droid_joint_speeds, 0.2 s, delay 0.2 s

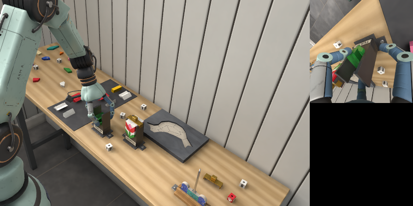R joints -22 23 118 -35 47 20, 377 57 61, 0 -40 -92, 87 44 -20, 67, tips 0 -34 147, 47 27 147, -31 19 147. Torso joints 275. Base. Camera -158 -640 820, 62 50 -61, 67 -74 8

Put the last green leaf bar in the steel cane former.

[0.00, 0.00, 0.00, 0.00, 0.00, 0.00, 0.49, 0.000, -0.027, 0.001, 0.014, 0.006, 0.000, -0.026, 0.024, 0.001, 0.000, 0.000, 0.000, 0.00]
